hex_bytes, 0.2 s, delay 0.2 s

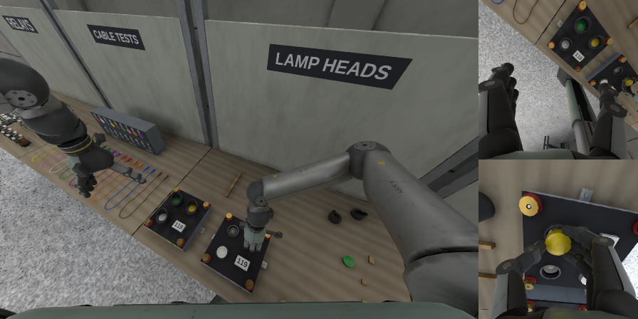R 58 705 216, 0 100 0, -20 0 -98, 37, tips 0 -28 145, 23 15 147, 0 27 147, -23 14 147. L -383 410 286, 0 100 -1, 98 0 18, 126, tips 0 76 145, 23 -74 147, 0 -74 147, -23 -74 147. Base. Camera 800, 0 73 69, 100 0 0

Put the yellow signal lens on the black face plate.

7F880480D800800800D228008008008008008008008008008008008008018057FF800800800000800800800800800800800800800800800800800800800
